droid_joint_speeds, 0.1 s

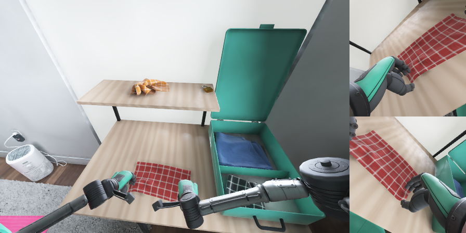R joints 64 23 -118 108 11 -73 110, 330 2 37, 0 1 -100, 100 8 0, 35, tips 15 22 124, 21 72 126, 4 73 125, -13 73 122, -28 75 109. L joints -16 54 -25 117 9 -44 47, 343 244 37, 0 -1 -100, -99 10 0, 32, tips 15 -23 124, 21 -71 126, 4 -71 125, -13 -71 122, -28 -74 109. Torso joints 366. Base. Head 6 37. Camera 97 9 676, 77 8 -63, 11 -99 0

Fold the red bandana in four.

[-0.04, -0.01, 0.00, -0.07, -0.02, 0.05, 0.00, 0.63, 0.000, 0.000, 0.000, 0.000, 0.000, 0.000, 0.000, 0.000, 0.000, 0.000, 0.000, 0.000, 0.000, 0.000, 0.000, 0.02, -0.06, -0.03, -0.08, -0.03, 0.04, -0.02, 0.66, 0.000, 0.000, 0.000, 0.000, 0.000, 0.000, 0.000, 0.000, 0.000, 0.000, 0.000, 0.000, 0.000, 0.000, 0.000, 0.000, 0.000, 0.000, 0.00, 0.00, 0.00]
